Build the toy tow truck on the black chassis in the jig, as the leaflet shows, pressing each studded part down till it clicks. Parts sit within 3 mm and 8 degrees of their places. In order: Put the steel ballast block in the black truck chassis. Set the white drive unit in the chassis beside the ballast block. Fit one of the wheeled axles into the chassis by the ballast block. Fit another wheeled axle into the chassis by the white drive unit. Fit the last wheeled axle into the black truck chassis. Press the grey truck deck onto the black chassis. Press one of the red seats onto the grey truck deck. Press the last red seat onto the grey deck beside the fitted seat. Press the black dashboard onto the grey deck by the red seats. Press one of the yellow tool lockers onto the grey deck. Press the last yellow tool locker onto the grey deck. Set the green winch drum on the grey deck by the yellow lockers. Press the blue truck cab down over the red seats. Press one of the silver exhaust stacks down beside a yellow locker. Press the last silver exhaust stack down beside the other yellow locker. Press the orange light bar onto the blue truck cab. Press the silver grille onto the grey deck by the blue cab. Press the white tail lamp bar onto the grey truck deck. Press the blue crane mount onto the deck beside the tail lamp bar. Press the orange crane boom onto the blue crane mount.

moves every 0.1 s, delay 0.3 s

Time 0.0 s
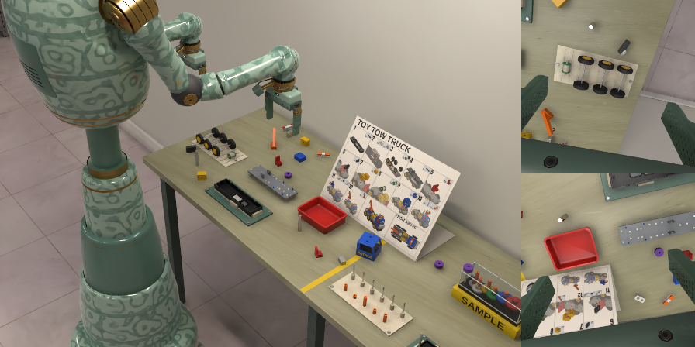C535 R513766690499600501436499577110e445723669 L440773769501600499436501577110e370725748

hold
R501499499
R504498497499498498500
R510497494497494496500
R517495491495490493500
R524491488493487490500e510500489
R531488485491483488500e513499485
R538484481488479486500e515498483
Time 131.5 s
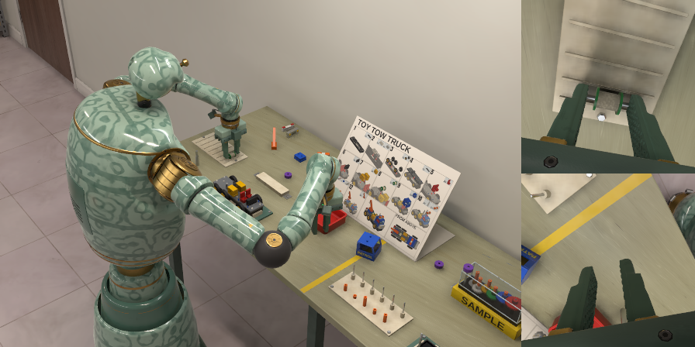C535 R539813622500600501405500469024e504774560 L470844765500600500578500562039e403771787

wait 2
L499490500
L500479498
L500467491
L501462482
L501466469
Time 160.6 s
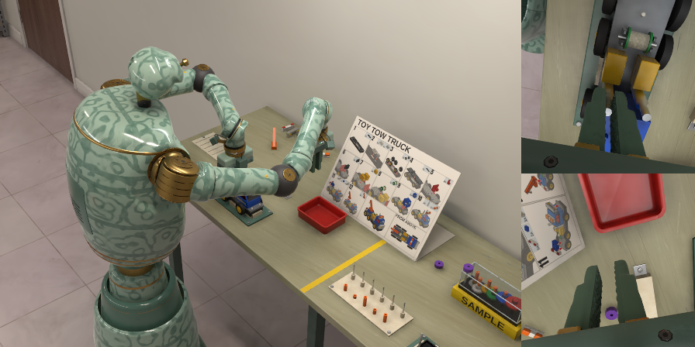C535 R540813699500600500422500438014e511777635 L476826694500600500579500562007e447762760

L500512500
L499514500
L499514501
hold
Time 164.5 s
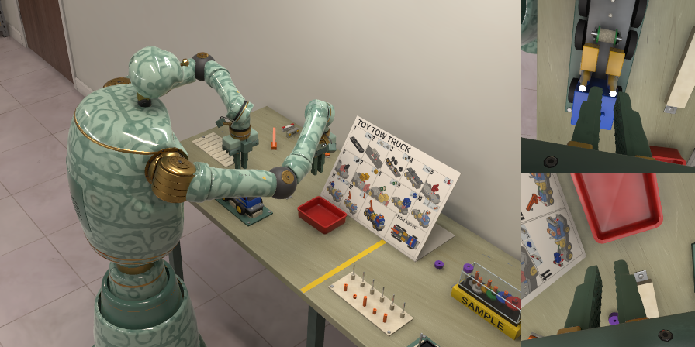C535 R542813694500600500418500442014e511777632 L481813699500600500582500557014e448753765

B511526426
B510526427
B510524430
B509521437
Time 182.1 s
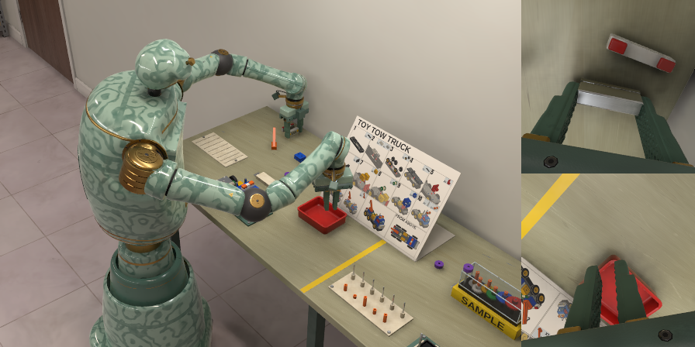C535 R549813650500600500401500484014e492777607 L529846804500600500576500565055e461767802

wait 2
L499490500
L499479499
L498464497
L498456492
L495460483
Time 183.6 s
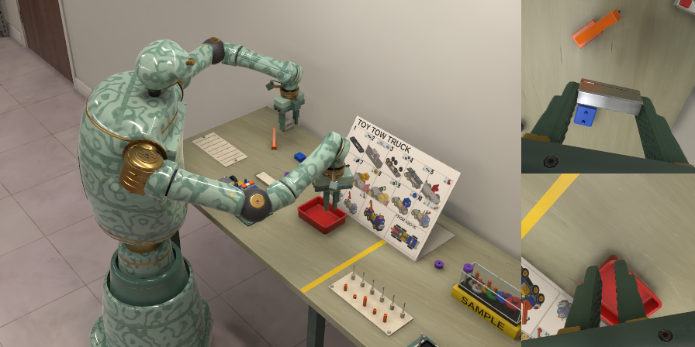C535 R549813650500600500401500484014e492777607 L523824780501600500576499565055e455758806

L485495447
L486494446
L487494447
L486494447500501500500e526496482
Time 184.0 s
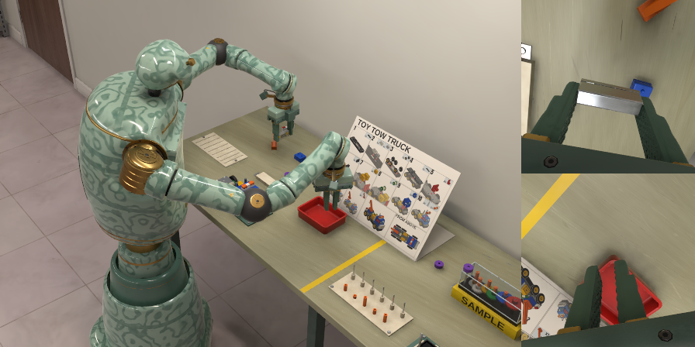C535 R549813650500600500401500484014e492777607 L516821757500600500577500564055e459758804

L486494447e528494479
L486494447e530493475
L486495448499500500500
L486494448
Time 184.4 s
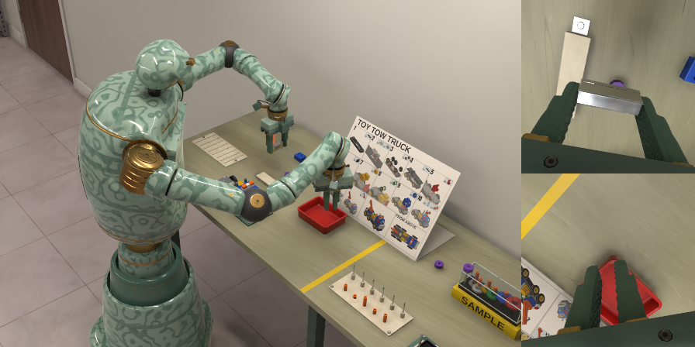C535 R549813650500600500401500484014e492777607 L510819735500600500577499564055e469757797

L486493447499501500500
L486493447
L486494447
L486494448
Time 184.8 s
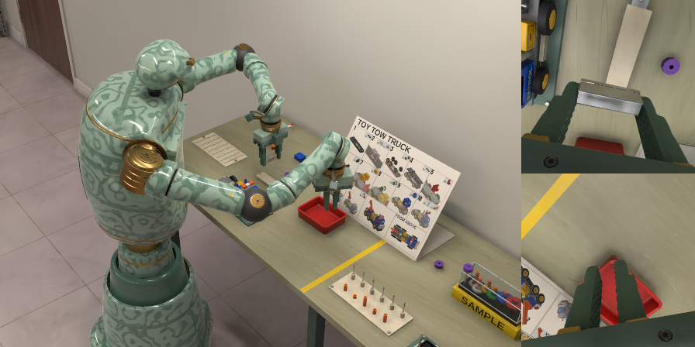C535 R549813650500600500401500484014e492777607 L504817714501600500577500564055e482755785

L486495450
L489502457499501500500
L491513467
L494527479
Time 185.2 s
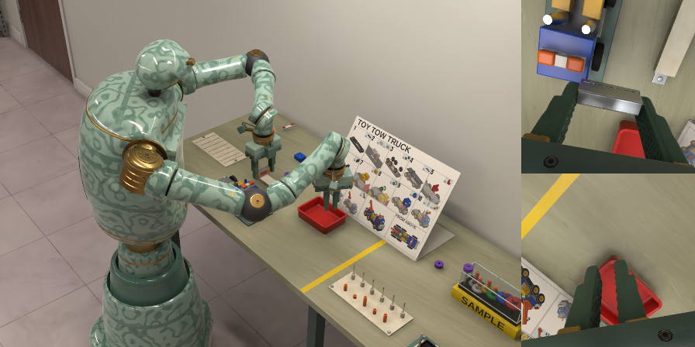C535 R549813650500600500401500484014e492777607 L498814692500600500578500563055e493751766

L497536489e502531488
L499533496
L499523499
L499511500
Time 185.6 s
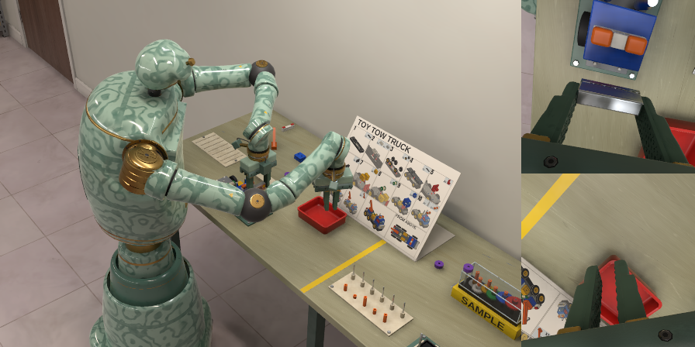C535 R549813650500600500401500484014e492777607 L494822679500600500578500562055e498754752

hold
L500500501
hold
hold
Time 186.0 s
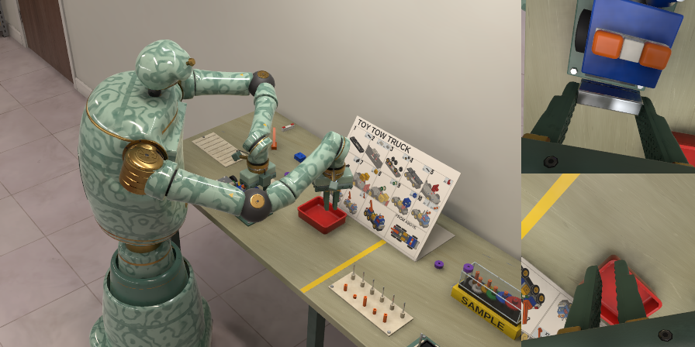C535 R549813650500600500401500484014e492777607 L494830678500600499578500562055e497762751

L497499503
L496501505500501500500
L496507504
L498513501
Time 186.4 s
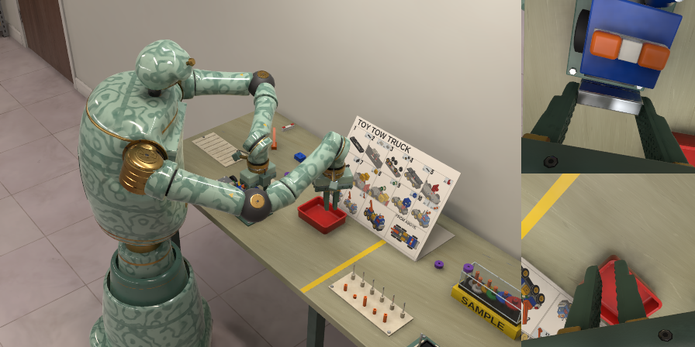C535 R549813650500600500401500484014e492777607 L494830678500600499578500562055e497763751

L499511500
L500507500
L499506500
L499507500
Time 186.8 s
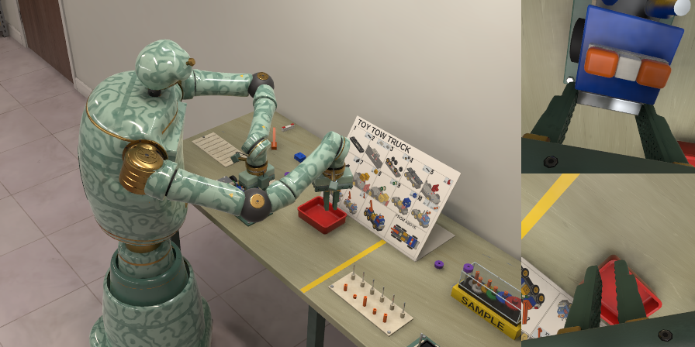C535 R549813650500600500401500484014e492777607 L493834680500600499579500562055e497765752

L500507500
L500510500
L500511500
L500513500
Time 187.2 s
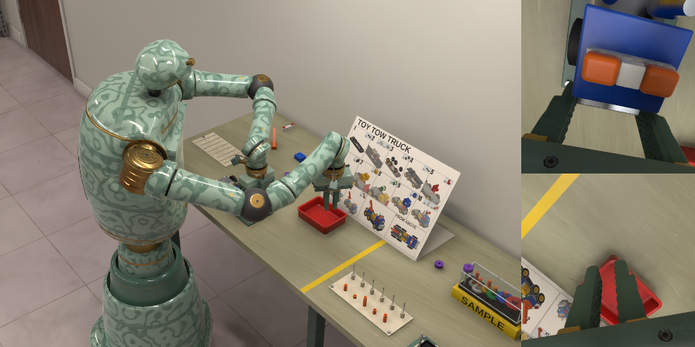C535 R548813650500600500401500484014e492777607 L493836680500600499579500562055e496766752

hold
hold
L500507500
L500502500
L500501500
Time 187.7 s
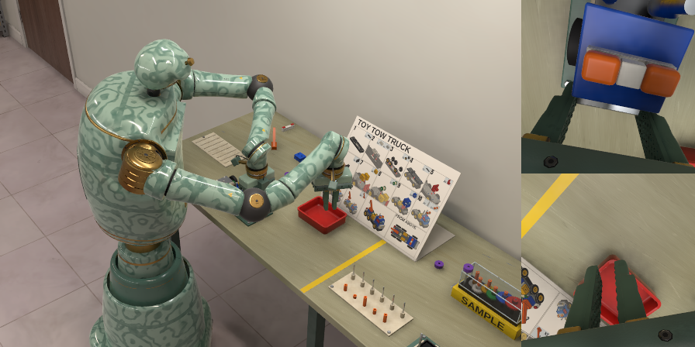C535 R548813650500600500401500484014e492777607 L493836680500600500579500562055e497767751

L500500500500500499510
L500500500500500499507
hold
hold
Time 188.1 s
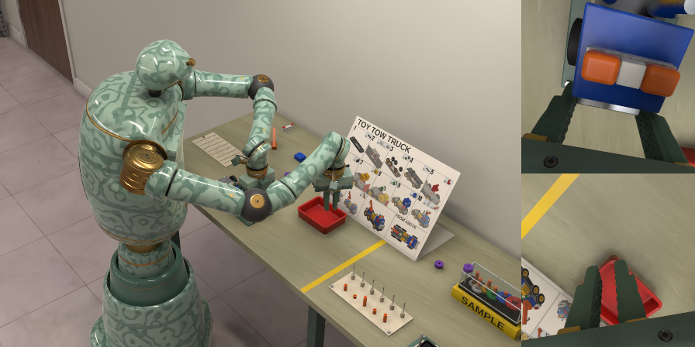C535 R549813650500600500401500484014e492777607 L493836680500600500579500562055e497766751

hold
hold
L499490500
L499477500
L500461500
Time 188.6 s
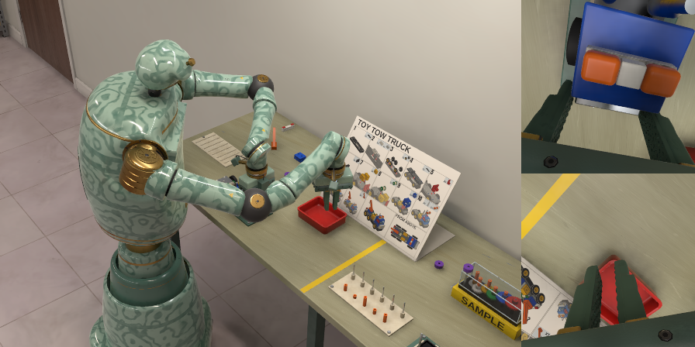C535 R549813650500600500401500484014e492777607 L493836680501600499579500562062e497766751

L500451502500501500500
L501447506e499464509
L501451511500501501500
L503468522500501501500
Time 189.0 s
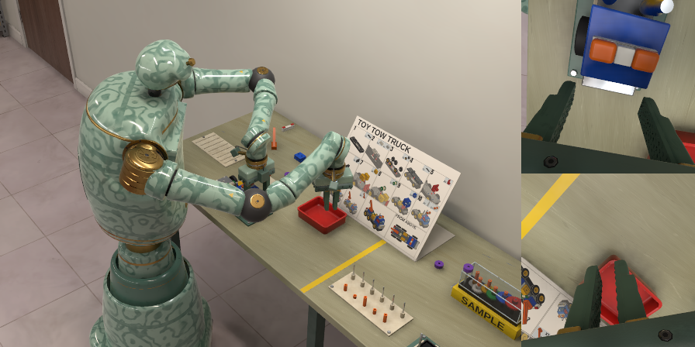C535 R549813650500600500401500484014e492777607 L493825680501600499579500562062e497760752

L506486533500501500500
L508500545500501500500
L509506553501501500510
L509509556501501500500
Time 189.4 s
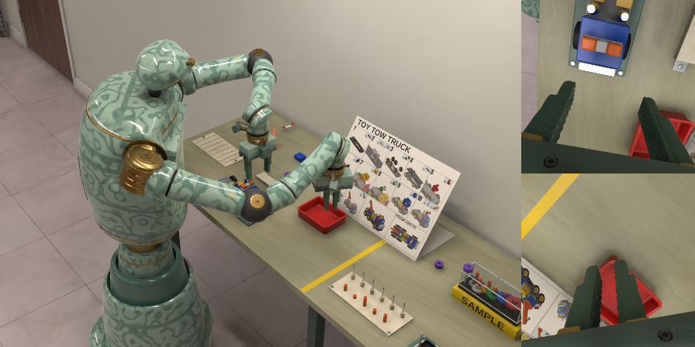C535 R549813649500600500401500484014e493777607 L495808687501600499580500560062e496747758

L509509556501502500500
L509509557
L510509557501501500500
L510509556501501500500
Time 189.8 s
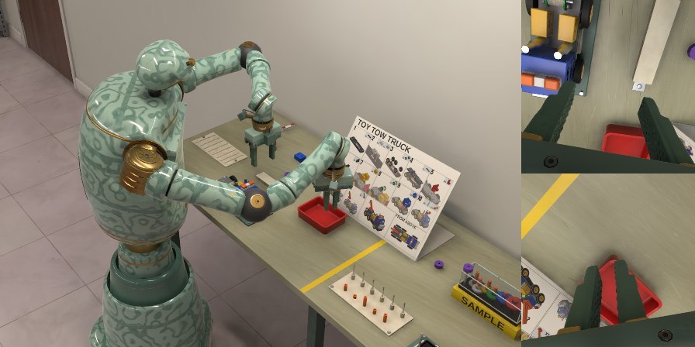C535 R549813650500600500401500484014e493777607 L499810708501600499581500559062e487749778

L510509556
L509509556501501500500
L509509556
L509509556501501500500
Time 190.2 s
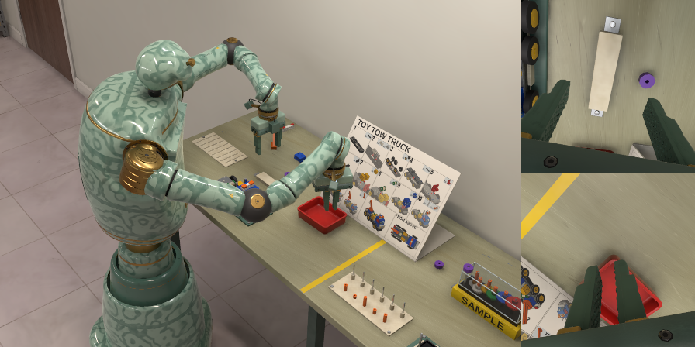C535 R549813650500600500401500484014e493777607 L504814732500600499582500557072e472753795

L510509555501501500500
L510508555500501500500
L509509555500501500500
L509509556501501500500
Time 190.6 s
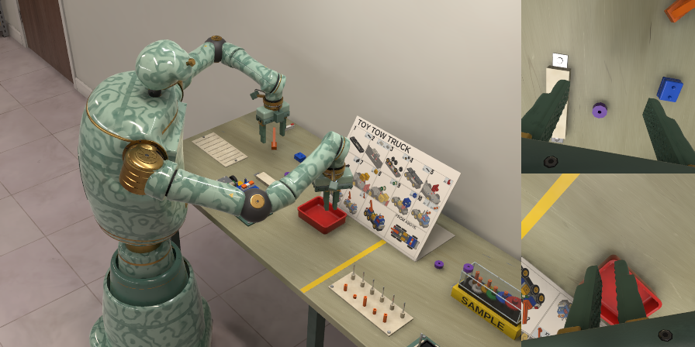C535 R549813650500600500401500484014e493777607 L508818755500600499583500556072e457756805

L510508555501501499500
L510508555501502499500
L510508555
L510509555501501500500
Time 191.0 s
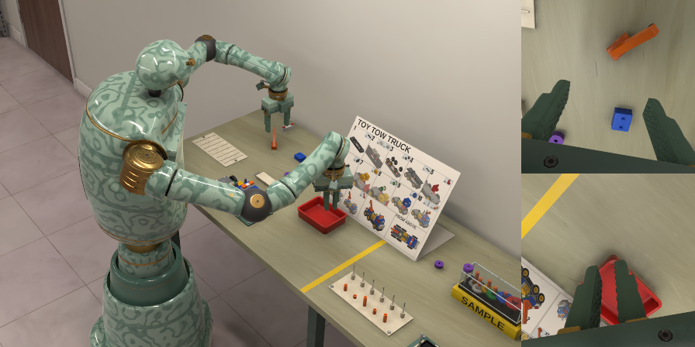C535 R549813650500600500401500484014e493777607 L513822779500600499584501555072e448757809

L510509554500501500500
L509512550
L509515542501501499500
L506518527
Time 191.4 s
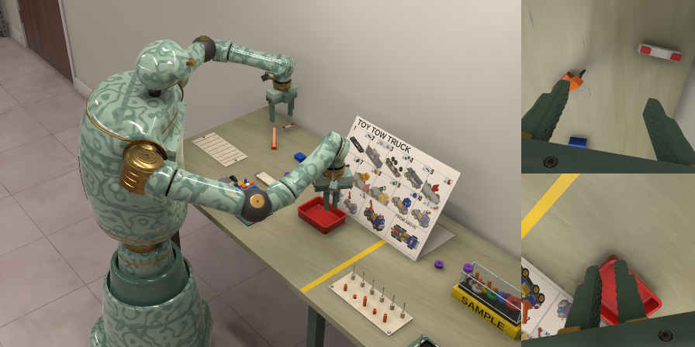C535 R549813650500600500401500484014e493777607 L518826802500600500585501553072e446758810

L503518512501501499500
L501511502
hold
hold
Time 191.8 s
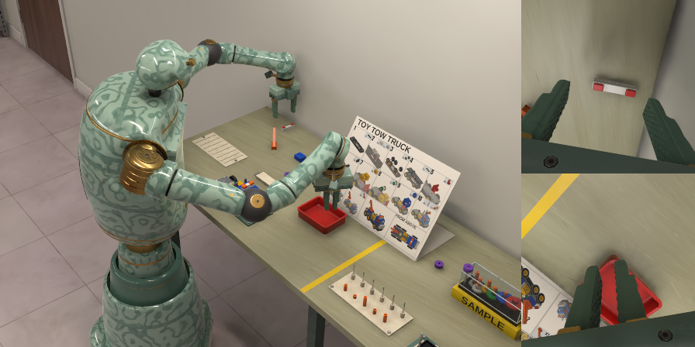C535 R549813650500600500401500484014e493777607 L521833818500600499585500552072e450761808

hold
L507510497500498500500
L513520495500497500500
L510523496
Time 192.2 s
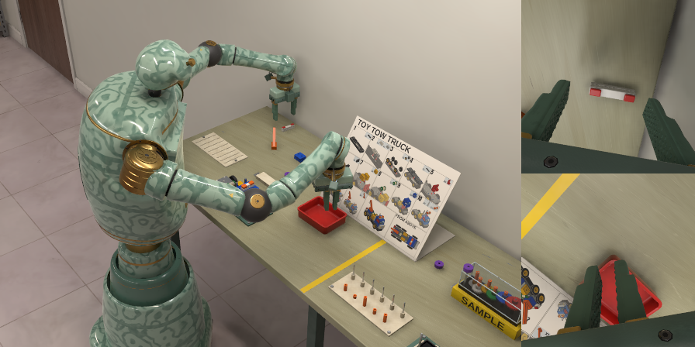C535 R549813650500600500401500484014e493777607 L521835818500600500586500552072e450762808

L504519499501499500492
L499513500e505502497
L499510499500500500500
L500505500
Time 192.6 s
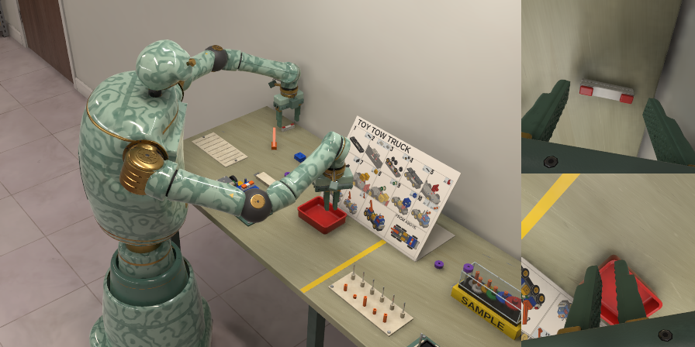C535 R549813650500600500401500484014e493777607 L525843816500600500584500554072e455765805

L500504500
hold
hold
L499499500500500500460
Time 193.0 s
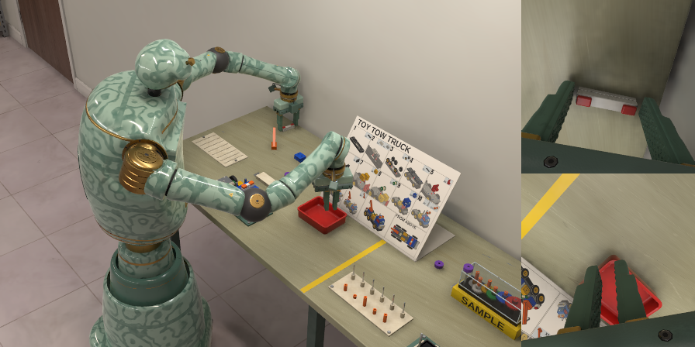C535 R549813650500600500401500484014e492777607 L524846816500600500584500554064e457766804

L499499500500500500460
L500499500500500500490
L500499500500500500490
L500499499500500500490
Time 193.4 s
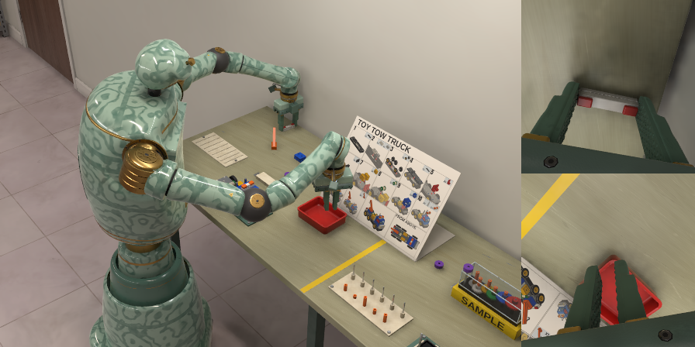C535 R549813650500600500401500484014e492777607 L524847816500600500584500554055e457766804

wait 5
L499490499
L498479496
L494467485
L490461474
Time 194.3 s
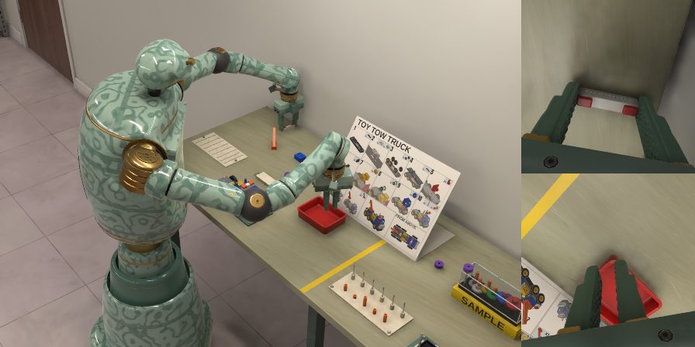C535 R549813650500600500401500484014e492777607 L525846816500600500584500554055e457766804

L488458468
L488459465
L488461465
L489464468
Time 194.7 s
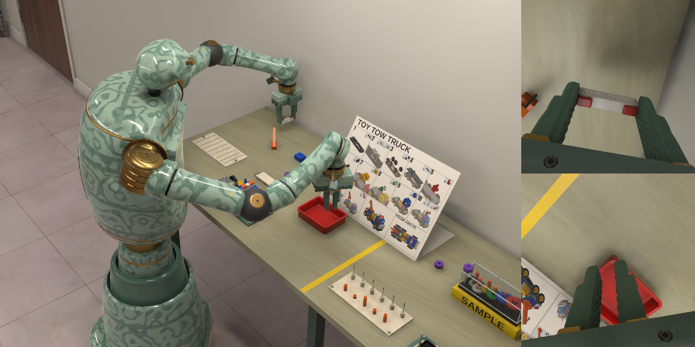C535 R549813650500600500401500484014e492777607 L522832809500600501584499554055e452761807

L491473476
L494482484
L497491492
hold
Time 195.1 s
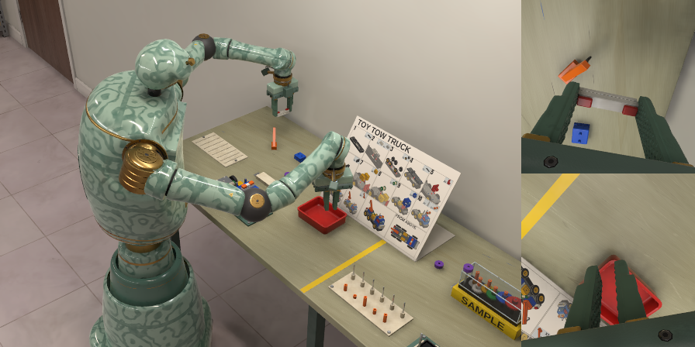C535 R549813650500600500401500484014e492777607 L517817795500600501584499554055e446756810

L499499499
hold
B499500501
B494501511
B484503528
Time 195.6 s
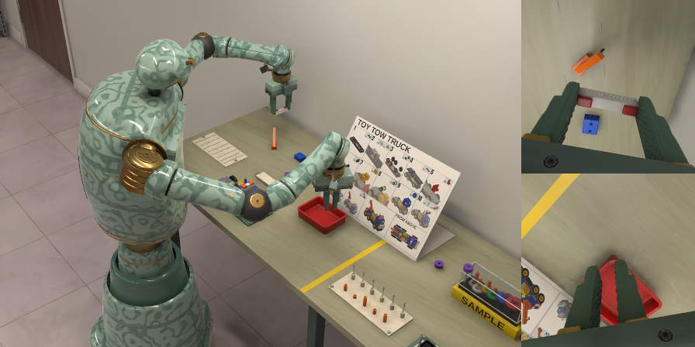C535 R549813650500600500401500484014e492777607 L516813793500600500584500554055e445755810

B475505544
B470506552
B472505548
B481503533
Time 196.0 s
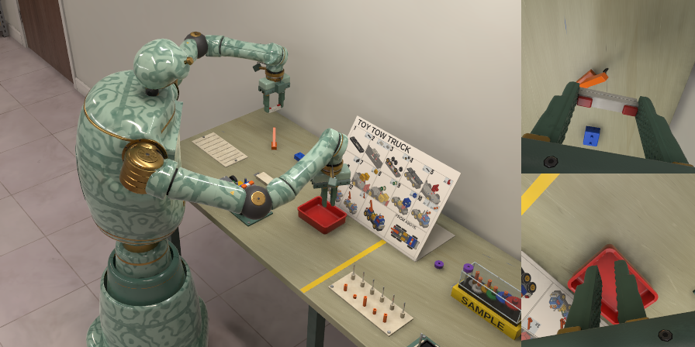C535 R546814658500600500402500479014e492777611 L506814799499600500581501559055e438755812

B492501514
hold
hold
hold
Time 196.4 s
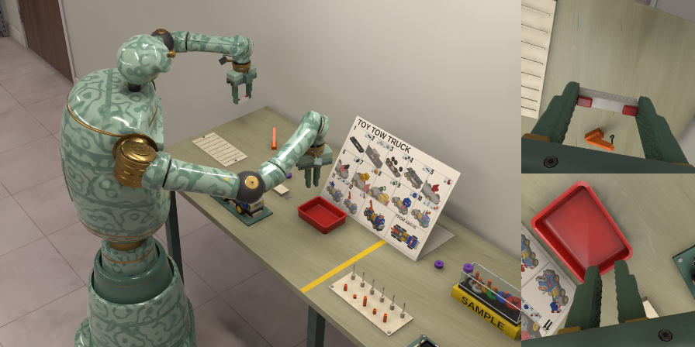C535 R536813678501600500406500467014e489777626 L479813813500600500573500568055e408755818

hold
hold
hold
L498497491
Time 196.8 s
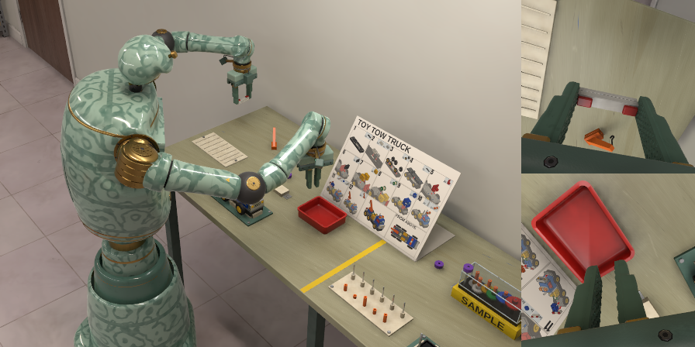C535 R537813678500600500405500467014e489777626 L480813813500600500574500568055e408755818

L496495481500501500500
L494497467
L492502455500501500500
L490505448
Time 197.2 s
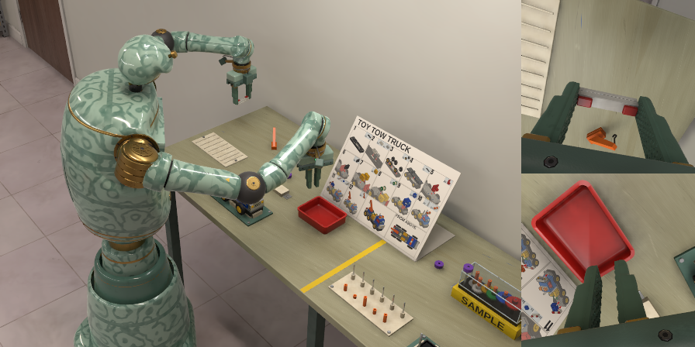C535 R537813678500600500405500467014e489777626 L480813811500600500574500568055e408755818

L490506446499501500500
L490507446499502500500
L490508445
L490508445
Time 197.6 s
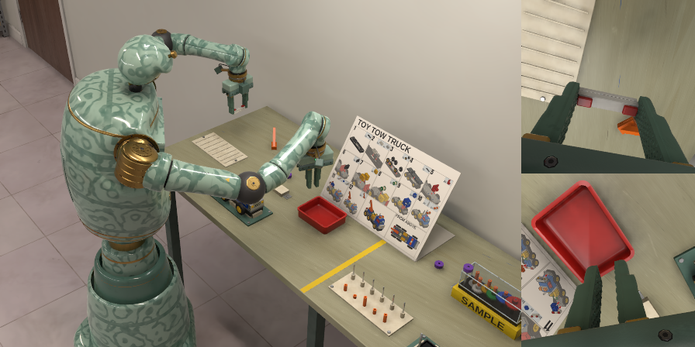C535 R537813678500600500405500467014e489777626 L476814792500600501575499567055e408755818

L490508445499501501500
L490508446e532503491
L490508447500501500500
L490508446500502500500
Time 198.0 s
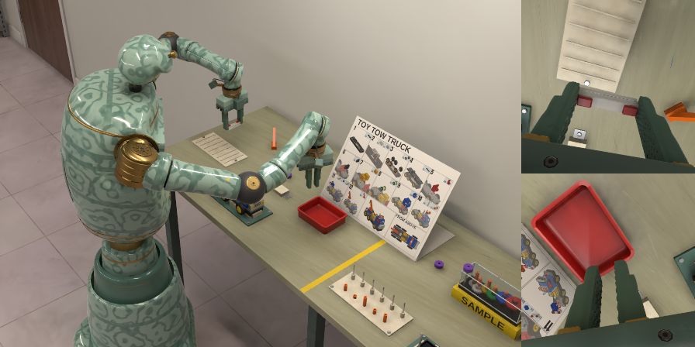C535 R537813678500600500405500467014e489777626 L472817769500600500576500565055e415757817

L490509446
L490510447499501500500
L491511448499501499500
L491514451
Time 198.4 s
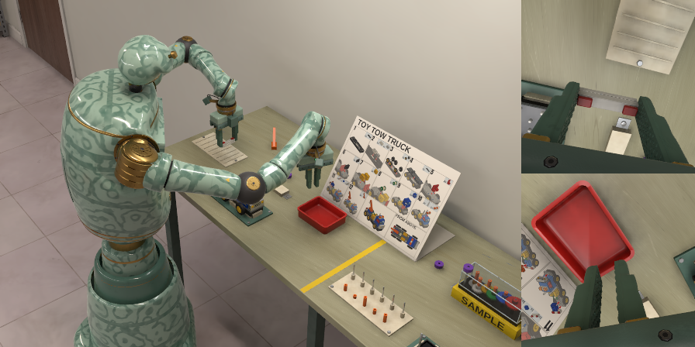C535 R537813678500600500405500467014e489777626 L467821747499600501577500564055e430759811

L492516457499501500500
L494516470
L496514484
L498508494
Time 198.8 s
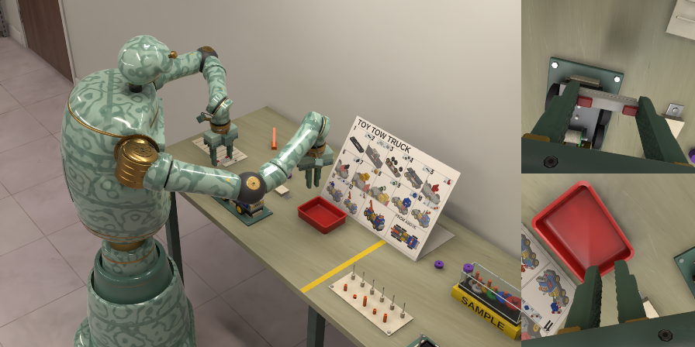C535 R537813678500600500405500467014e489777626 L463826726500600501578500563055e448763799

L499503498500501500500
L500500500
hold
hold
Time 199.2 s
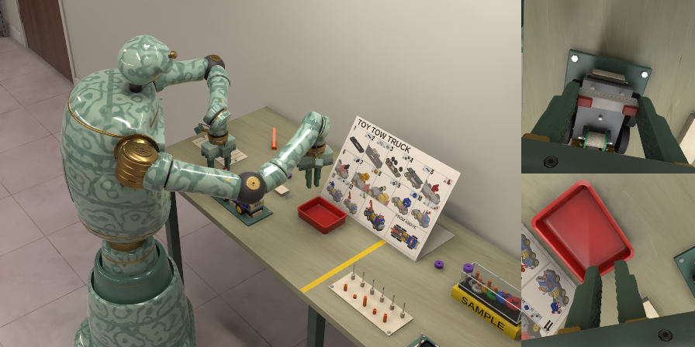C535 R537813678500600500405500467014e489777626 L462831719500600500578500562055e454768792

L500502500499500499500
L501505499
L501507499499500499500
L500508499
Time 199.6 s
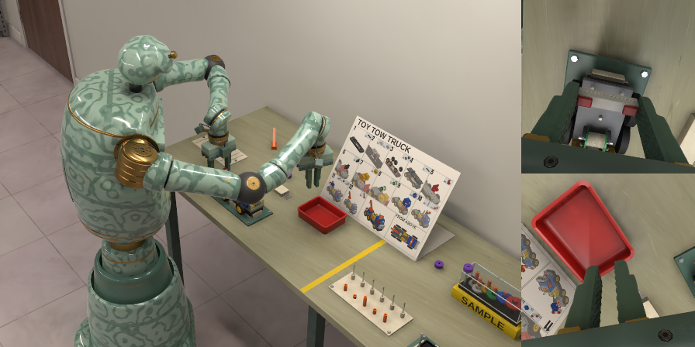C535 R537813678500600500405500467014e489777626 L462831719500600500579500562055e454768791

L499507500
L500506500
L500506500
L500507500
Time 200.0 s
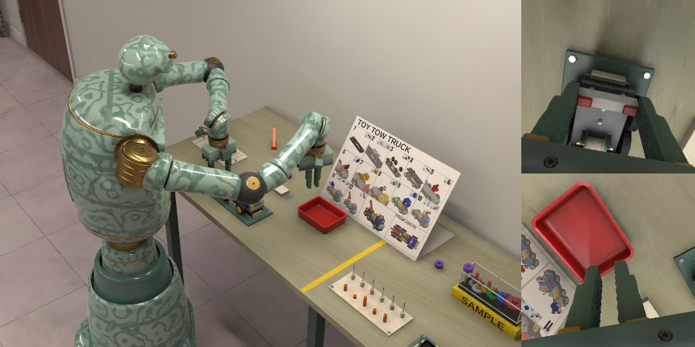C535 R537813678500600500405500467014e489777626 L462834719501600499579500562055e453770792

L500508500
L500510500
L500512500
L500514500
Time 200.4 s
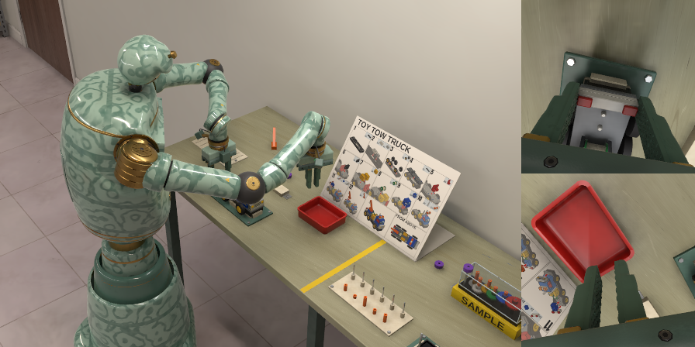C535 R537813678500600500405500467014e489777626 L462836719501600499579500562055e453772792

L500515500
hold
R501501500 L501500500
hold
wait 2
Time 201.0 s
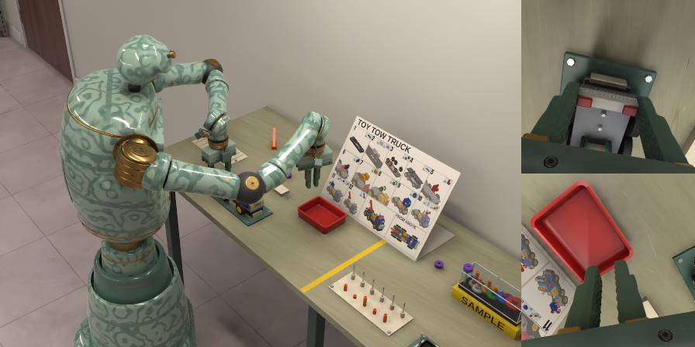C535 R536813678500600500405500467014e489777626 L462836719501600499579500562055e453772792

hold
L501501500
R500500500 L501502500
L501501500
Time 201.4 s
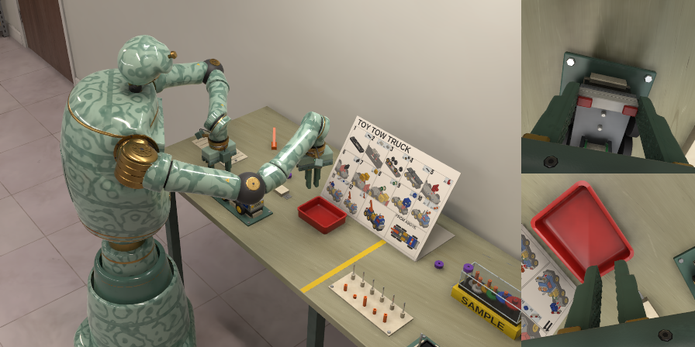C535 R537813677500600500405500467014e489777626 L462836719500600499579500562055e453772792

L501501500500500499510
L501501500500500499507
hold
hold
hold
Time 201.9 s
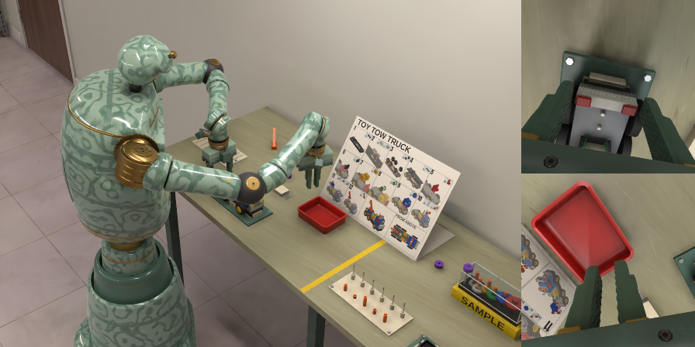C535 R537813678500600500405500467014e489777626 L462836719501600499579500561063e453772792

hold
hold
hold
hold
